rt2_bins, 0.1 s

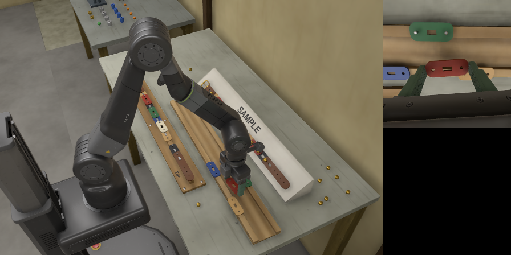R 458 -184 55, 0 0 -100, 8 -100 0, 71. Base. Camera 83 -791 1020, 26 67 -70, 91 -41 -5

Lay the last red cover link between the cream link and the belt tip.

0 121 146 129 128 128 127 113 128 128 128
